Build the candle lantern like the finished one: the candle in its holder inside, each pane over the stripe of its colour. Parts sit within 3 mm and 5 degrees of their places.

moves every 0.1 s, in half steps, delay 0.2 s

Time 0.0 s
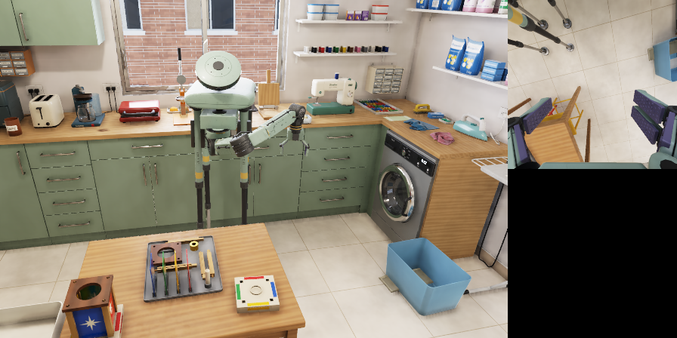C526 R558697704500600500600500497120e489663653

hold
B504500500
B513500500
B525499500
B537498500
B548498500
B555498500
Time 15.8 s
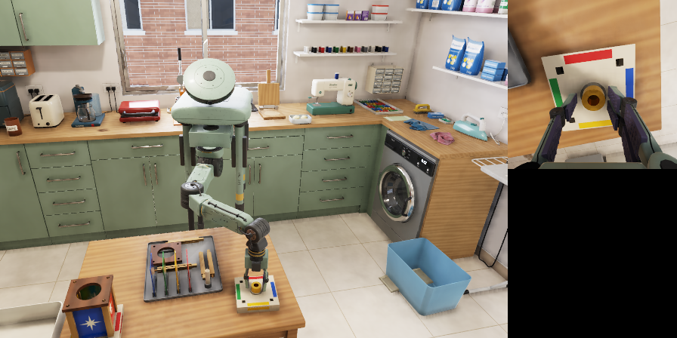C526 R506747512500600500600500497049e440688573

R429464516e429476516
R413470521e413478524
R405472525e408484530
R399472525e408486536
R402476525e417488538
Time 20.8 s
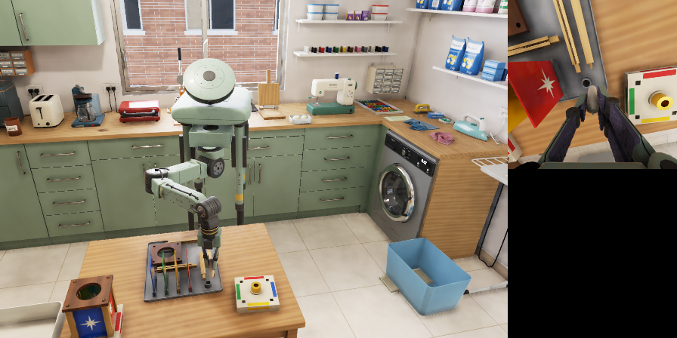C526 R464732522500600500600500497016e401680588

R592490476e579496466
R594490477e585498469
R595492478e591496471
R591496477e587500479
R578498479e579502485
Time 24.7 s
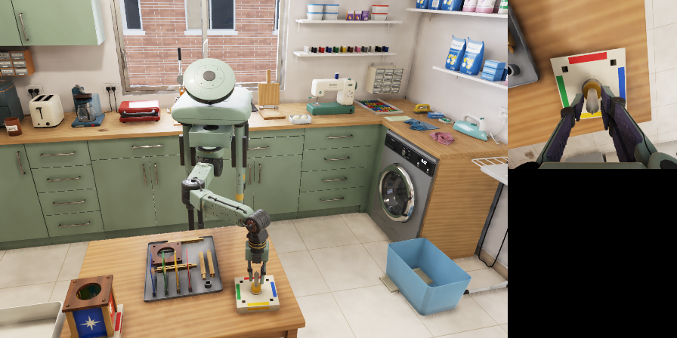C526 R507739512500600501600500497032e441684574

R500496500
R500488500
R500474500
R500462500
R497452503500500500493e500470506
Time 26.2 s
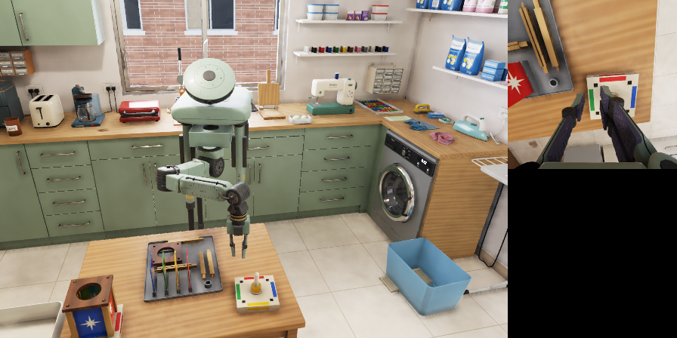C526 R487723530501600495600499504025e412674583

R428502567496492499500e418502561
R428508567497492500500
R431520562497492500500
R434536559496492502500
R440552554494492500500
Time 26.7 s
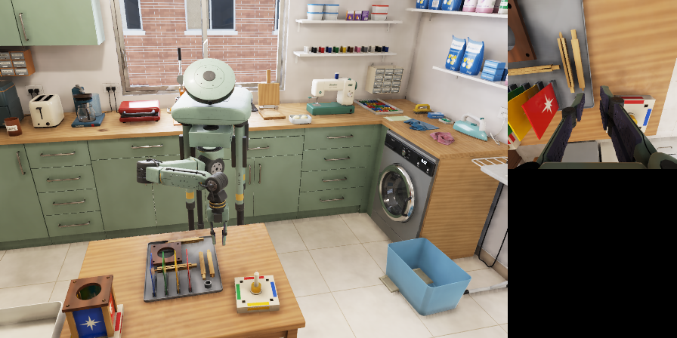C526 R467723549502599489599499511026e388674600

R449562548496492499500e445540564
R451570545497492500500e451540563
R459566536497494500500e464534554
R469560526497496500500
R482544514
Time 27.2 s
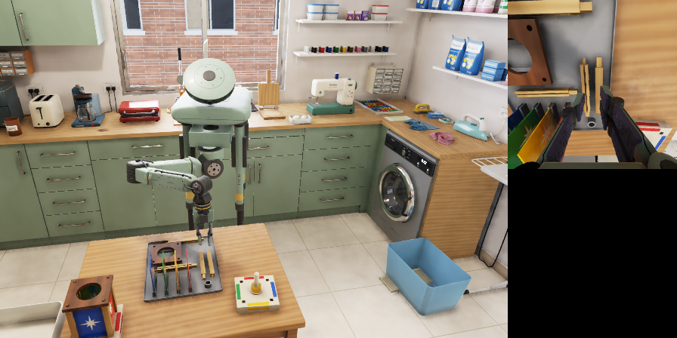C526 R451738563503599484598500519026e371684618

R492532506500498500500
R497516500
R500506500
hold
hold
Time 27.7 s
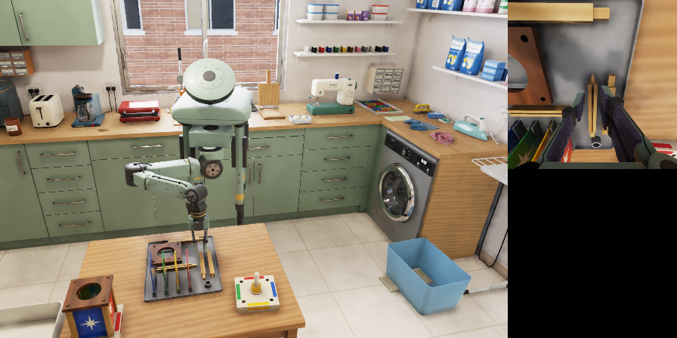C526 R446749567504598483598500521026e367691625

hold
hold
R500508497
R500516494
R501518496
R503518497
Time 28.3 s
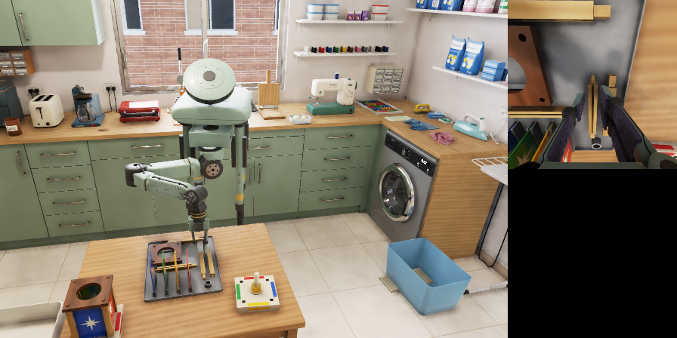C526 R446750567504598483598500521026e367691624

R501522496
R500524497
R500518497
R500510497
hold
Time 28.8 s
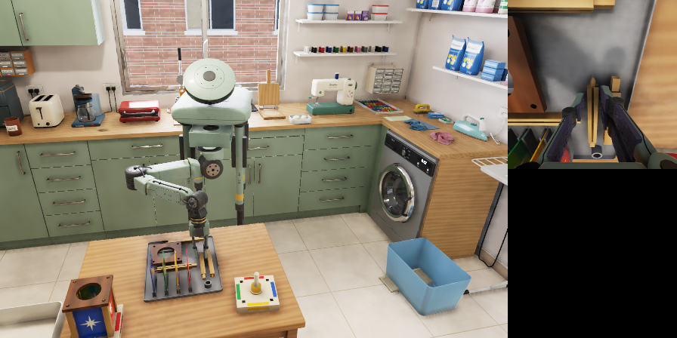C526 R447756566504599483598500521026e367695623

R500502500
R500500500500502500475
hold
hold
hold
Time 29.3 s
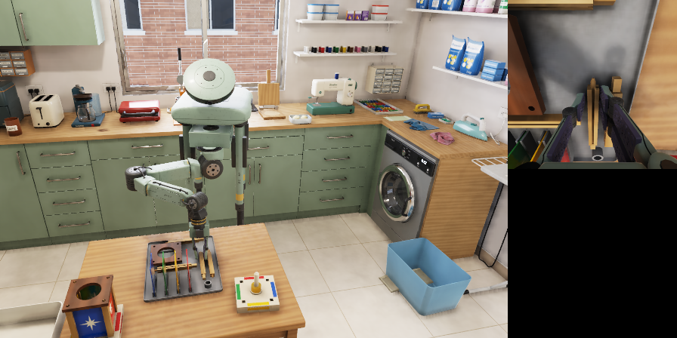C526 R447757565504599483598500521022e367695623

hold
hold
hold
hold
R501494501
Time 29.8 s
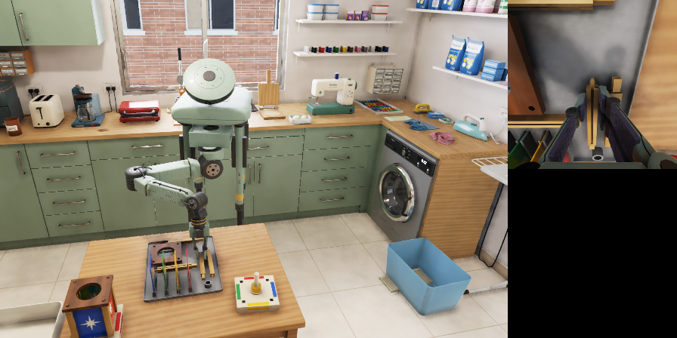C526 R447757565504599483598500521017e367695623

R501486501500498500500
R500474500e504478498
R501464499500498503500
R507454495499494507500
R511448491498488511500
R516444485497480521500
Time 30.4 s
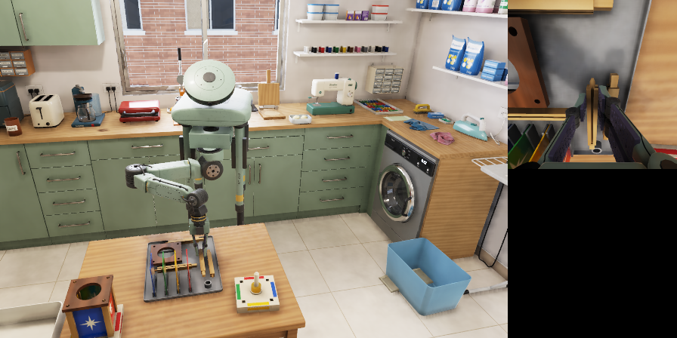C526 R447753565503599483598500521017e368691623

R520442481496472529500
R526442477495466533500e552428442
R528440474493464534500e560424446
R527440473493464537500
R528440474493462537500
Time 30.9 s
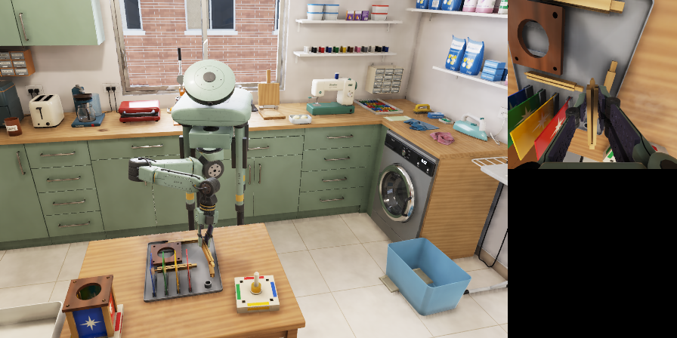C526 R452736561486597479588522542017e378676611

R528440474493464534500
R528436474493464537500
R528438474493464537500e561440483
R530438473493462537500
R531442472493462537500e552464485
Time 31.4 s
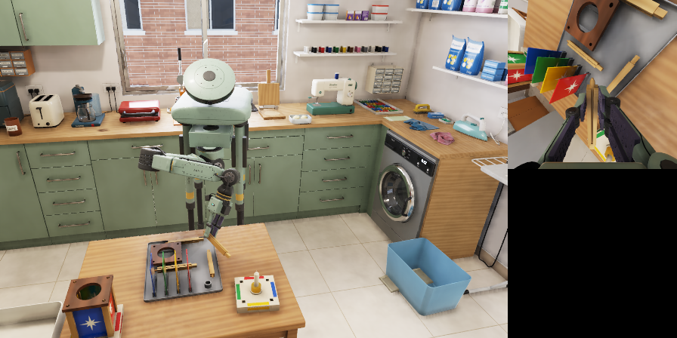C526 R460719554464586464556551566017e395659600

R532448470492464536500e546490476
R538460467493464534500e547492478
R545472462495464536500e550486480
R549482458492464536500e550502472
R554492455492462536500e548510471
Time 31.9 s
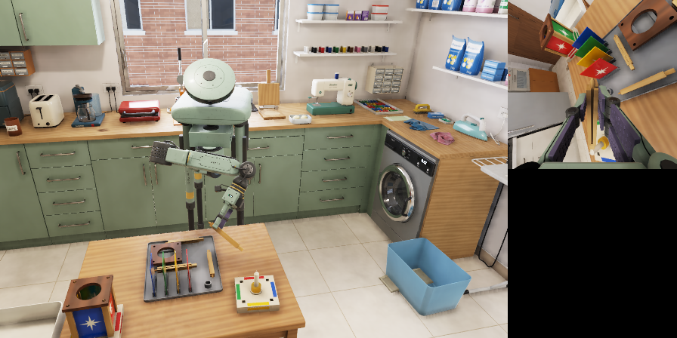C526 R469704546453569445509566574017e409651595

R556500453493462537500e547510475
R556498453495462536500e541518475
R559498453493462534500e537512480
R559500453493462534500e532514483
R557500455493462534500e523528480
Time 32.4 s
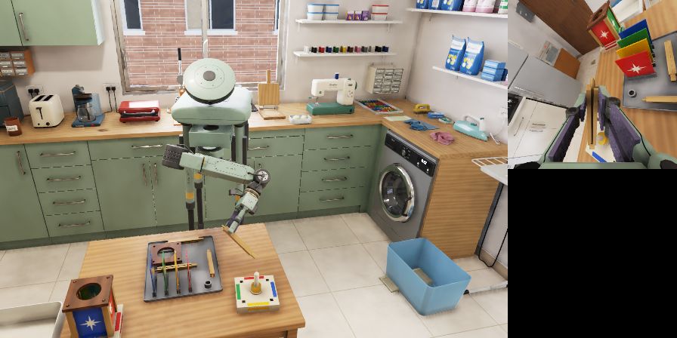C526 R483701533455548425461565565017e423653588

R557504455495460536500e513534480
R554508455495462536500e512528484
R555514458493462534500e508534483
R552524458493462534500e498546482
R552532458493462537500e498540485
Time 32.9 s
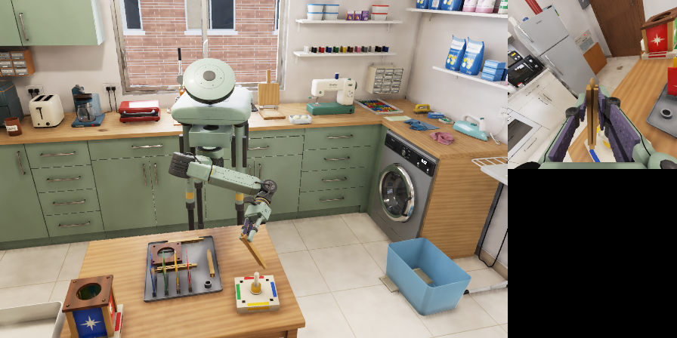C526 R499702520471531409421547541017e430659582

R549534461495462536500e495538488
R550536462495462536500e495530490
R543538464496464531500
R538538470496468526500
R527532479497478519500
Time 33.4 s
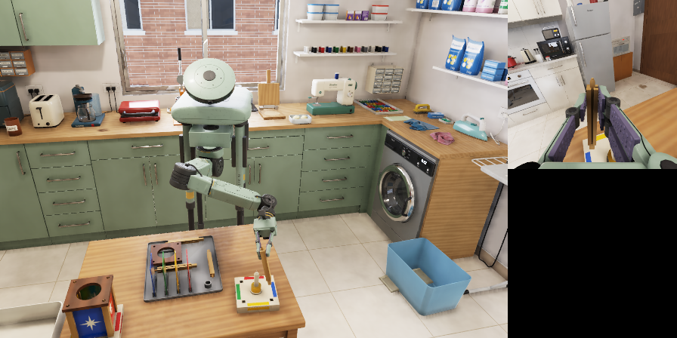C526 R514710509495519402402516508017e431669578

R518528486499486513500
R508520494
R501514499
hold
hold
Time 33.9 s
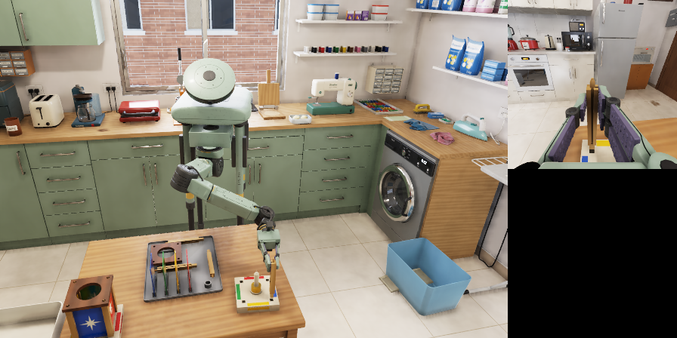C526 R521717504510517402401500490017e432671577

hold
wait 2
R500502500
R500506500
R500510500
R500510500
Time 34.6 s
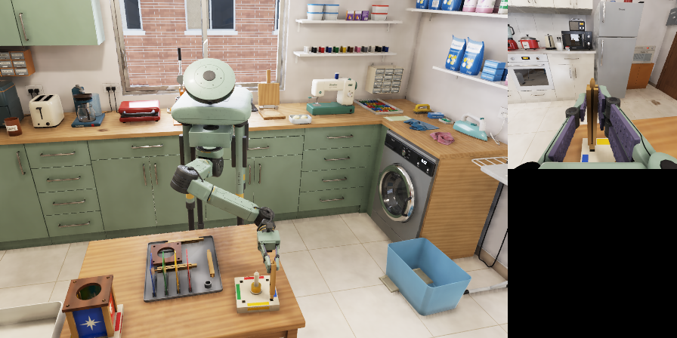C526 R521718504510517402401500490017e432672577

R500510500499500501500
R500512500
R500512500
R500512500
R500512500
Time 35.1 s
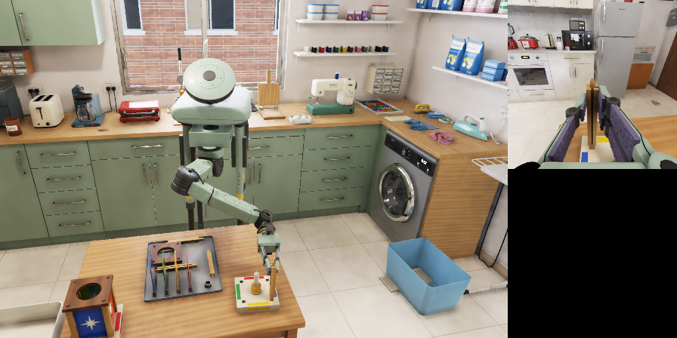C526 R521721504510517402401500490017e433674577

R500510500
R500510500
R499510501
R500510500
R500510500
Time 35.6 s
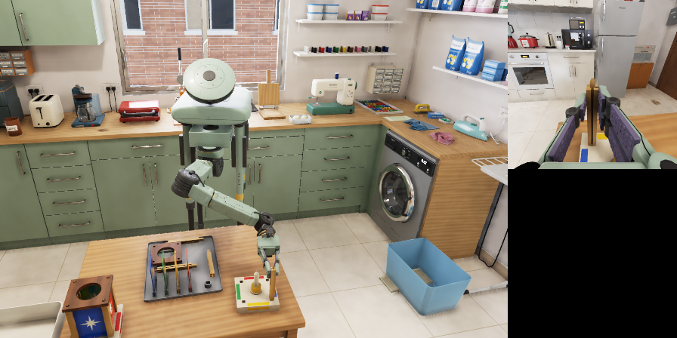C526 R521725504510517402401500490017e433676576

R500508500
hold
hold
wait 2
R500502500501500501517
hold
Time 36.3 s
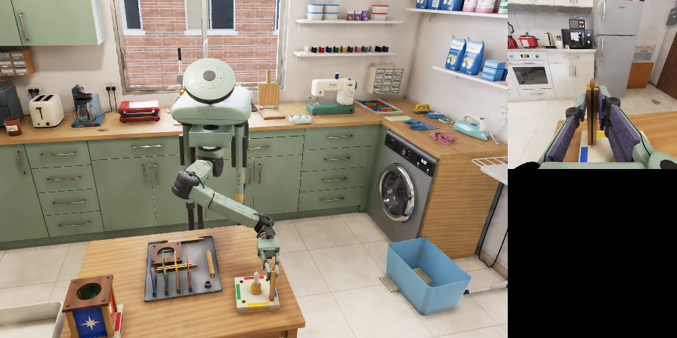C526 R521726504510516402401500490017e434677576

hold
hold
hold
hold
R500496503
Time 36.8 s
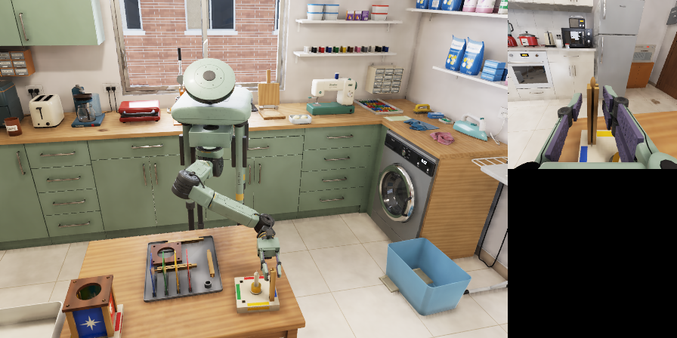C526 R521727504510517402401499490034e434677576

R499494507
R498486517
R494474527e490476508
R483468533503502497493e481468512
R466468534510506492500e467470516
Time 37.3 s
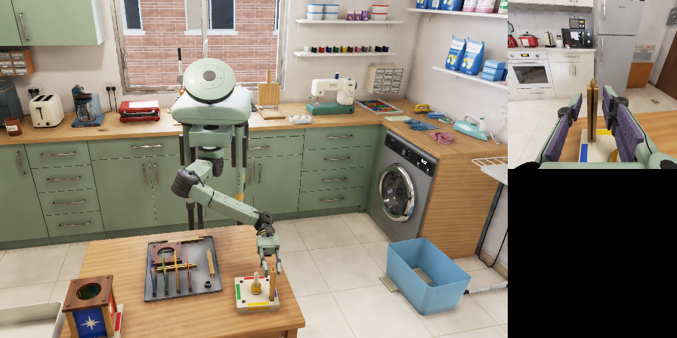C526 R520724507510517402401499489034e433676576

R446476532516512488500e453474519
R422486529520518483500e435488522
R405496527525522482500e415522523
R395502527529524477500e407532529
R394504525529524477500
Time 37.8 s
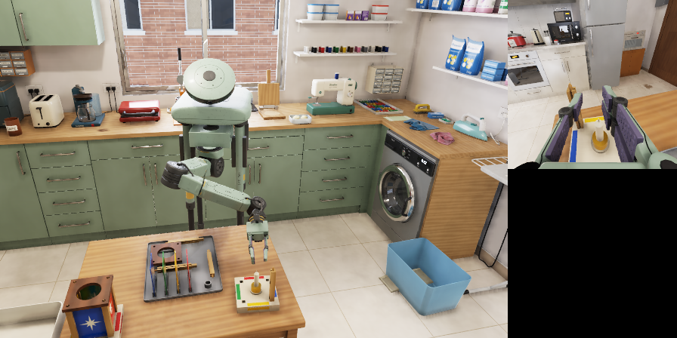C526 R506718516503529404401511501030e422669581

R392502527530526479500
R395502527530526479500
R395504527531524477500
R394504528531524477500e421510563
R392502527530526476500e426512567
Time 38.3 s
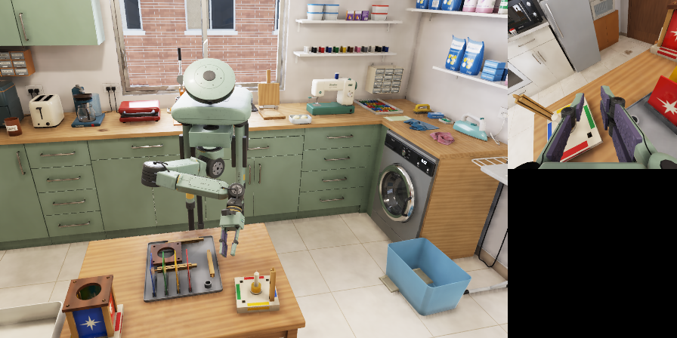C526 R480718523492553415407526525027e397674592

R395502527529526477500e435516566
R395504527530524479500e440520567
R391504528531526477500e443522569
R392502529531526477500e450522568
R394502528531526477500e459518563
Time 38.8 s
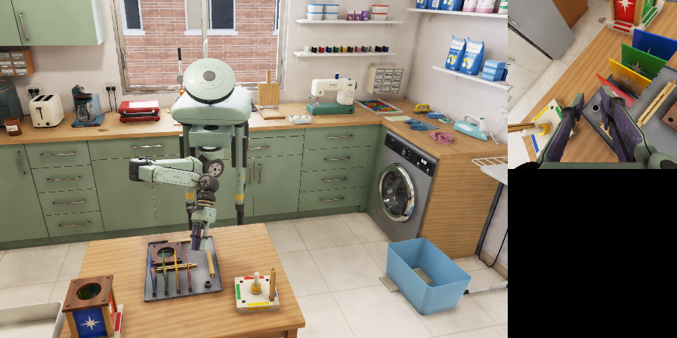C526 R448719531489578439424534556027e377678610

R397502528530524479500e467518557
R399504528530524479500e474514549
R401506526530524479500e480500546
R412520523530524479500e486504533
R434542519530524479500e492518515
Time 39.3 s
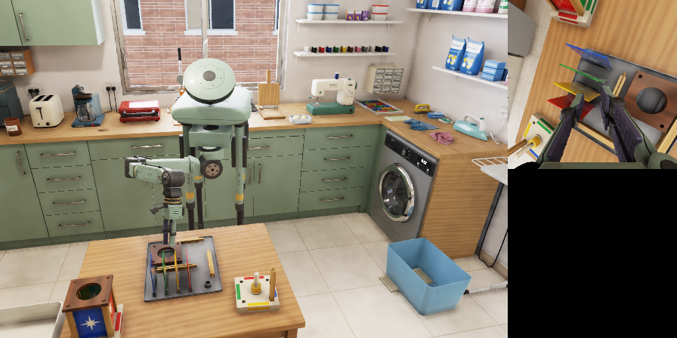C526 R419720539497594466448528581027e366683627

R460566512530524479500
R481586507530524479500
R497594503525522482500
R504586501519516488500e504542487
R504564501512510492500
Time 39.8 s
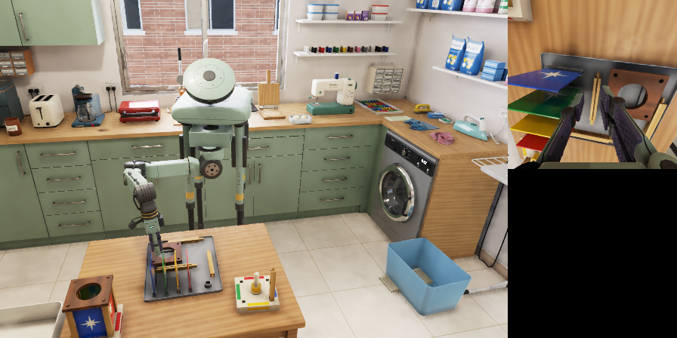C526 R407733543511599490470513594027e364691631

R504538501
R503520500501502499500
hold
R500502500
hold
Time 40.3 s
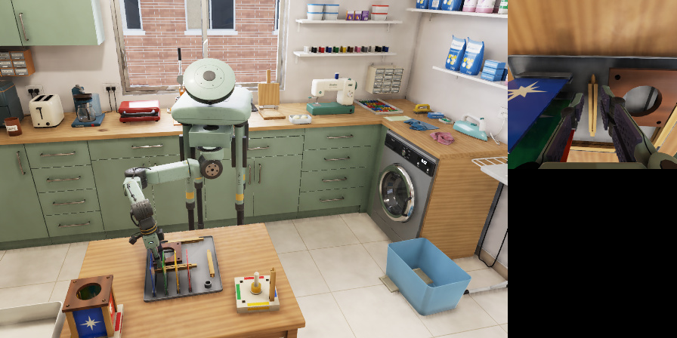C526 R408749543518598499479505598027e365699628

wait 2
R501508501
R504516501
R504520501
R504518501
R503522500
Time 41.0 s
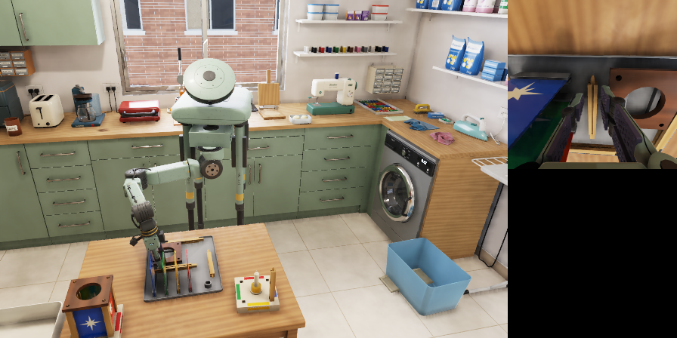C526 R408751544518598499479505598027e365700628

R504524498
R504520498
R503512500e500498500
hold
hold
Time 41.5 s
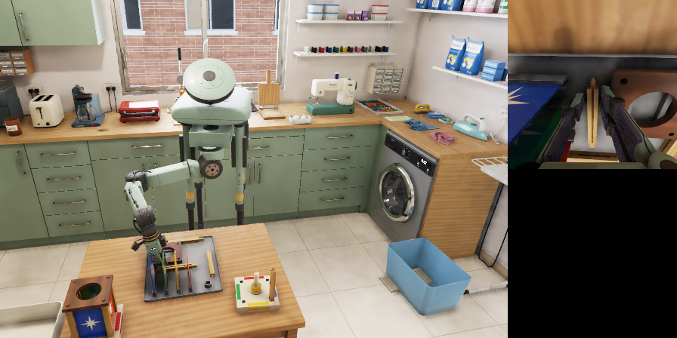C526 R409756544518598499479505598027e365703628

hold
R500500500500500500473
hold
hold
hold
hold
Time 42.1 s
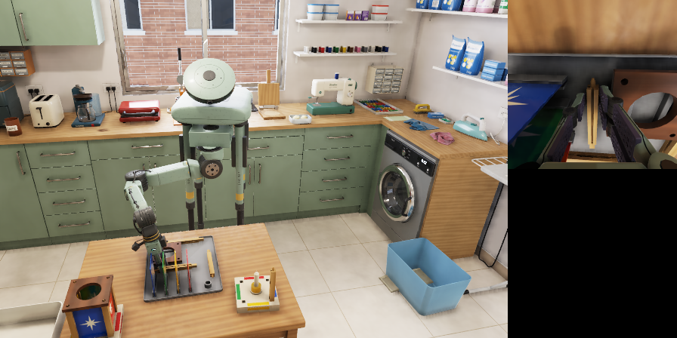C526 R409757544518598499479505598020e365703628

hold
hold
hold
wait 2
R500494500
R500486500
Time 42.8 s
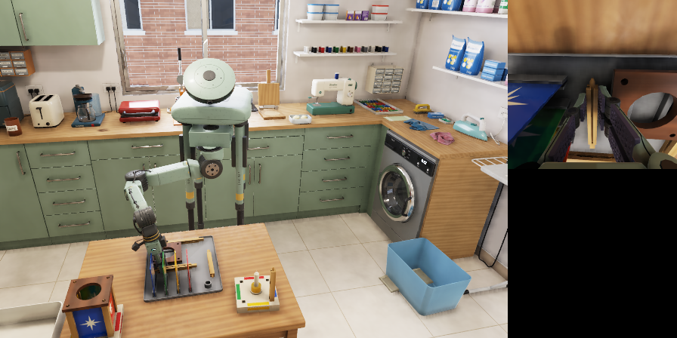C526 R409757544518598499479505598017e365703628

R500472500
R501460499
R506446497
R511432497e504464487
R518418492
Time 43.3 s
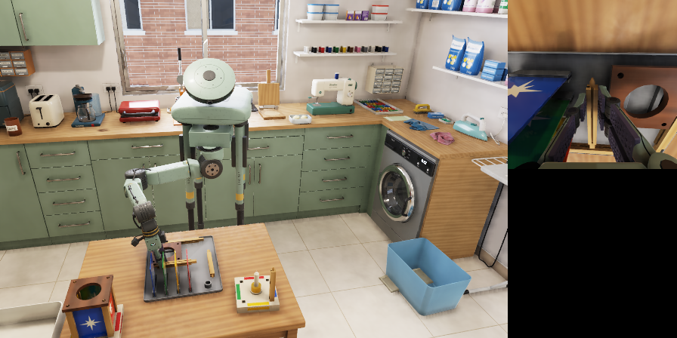C526 R410749543518598499479505598017e365700628

R524410489e512450478
R528406487499500501500e514444478
R528406487494496503500e516446479
R530416484489490509500e517450481
R537428480481484515500e516454485
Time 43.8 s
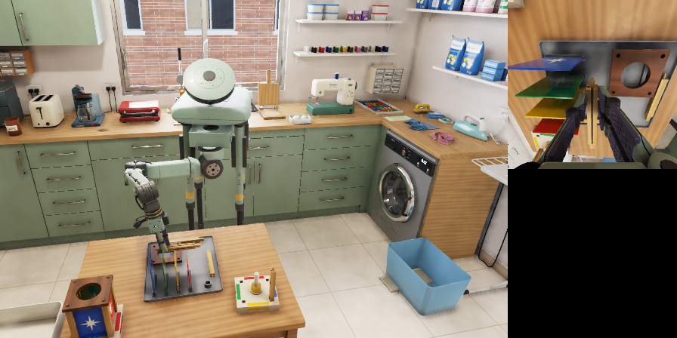C526 R415728541517598498479506598017e368687623

R547448475473478521500e516462485
R558468472467474524500e516468485
R565488467466472526500e517476481
R572496462463470526500e521484473
R576500461463470526500e524486470
